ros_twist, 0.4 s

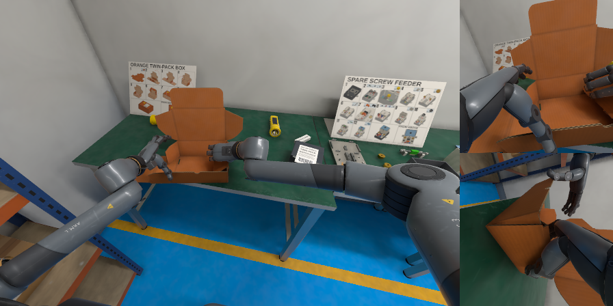R 635 126 851, 66 16 -74, -16 98 6, 53, tips 16 12 124, 27 81 125, 6 82 125, -16 82 121. L 555 311 893, 47 -37 -80, -86 -38 -34, 96, tips 18 36 107, 32 -130 107, 6 -131 107, -21 -131 104. Base. Head 9 43. Camera 131 13 1354, 72 12 -68, 16 -99 0

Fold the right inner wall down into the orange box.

right_twist: {linear: {x: 0.000, y: 0.000, z: 0.000}, angular: {x: 0.00, y: 0.00, z: 0.00}}
right_gripper: {position: 0.038}
right_thumb: {thumb_x: 0.003, thumb_y: 0.000, thumb_z: 0.000}
right_index: {index_x: 0.000, index_y: 0.000, index_z: 0.000}
right_middle: {middle_x: 0.000, middle_y: 0.000, middle_z: 0.000}
right_ring: {ring_x: 0.000, ring_y: 0.000, ring_z: 0.000}
left_twist: {linear: {x: 0.002, y: 0.000, z: -0.009}, angular: {x: -0.04, y: 0.09, z: 0.01}}
left_gripper: {position: 0.096}
left_thumb: {thumb_x: -0.001, thumb_y: -0.002, thumb_z: 0.000}
left_index: {index_x: 0.000, index_y: 0.000, index_z: 0.000}
left_middle: {middle_x: 0.000, middle_y: 0.000, middle_z: 0.000}
left_ring: {ring_x: 0.000, ring_y: 0.000, ring_z: 0.000}
cmd_vel: {linear: {x: 0.000, y: 0.000}, angular: {z: 0.000}}
head: {pan: 0.00, tilt: 0.00}
